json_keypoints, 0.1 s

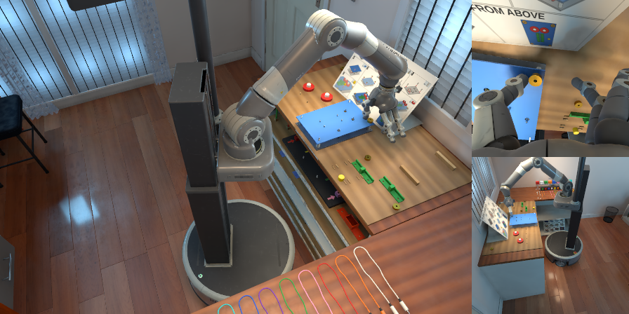R 627 256 881, 1 -2 -100, 49 -87 3, 85, tips 0 -55 176, 30 123 159, 0 53 178, -30 124 157. Base. Camera 85 -848 1955, -5 65 -76, 100 1 -5
{"arm": {"points": [625.7, 258.6, 1001.0, 601.4, 301.3, 879.6, 652.8, 210.2, 882.4], "thumb": [0.0, -55.2, 175.7], "index": [30.3, 122.8, 158.7], "middle": [0.0, 52.8, 178.2], "ring": [-30.3, 124.3, 156.9]}, "base": [0.0, 0.0, 0.000]}

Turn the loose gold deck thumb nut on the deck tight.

{"arm": {"points": [638.5, 252.3, 1000.8, 614.3, 294.8, 879.5, 665.6, 204.0, 882.3], "thumb": [0.0, -54.5, 176.0], "index": [30.3, 125.3, 156.3], "middle": [0.0, 52.7, 178.3], "ring": [-30.3, 123.8, 157.2]}}
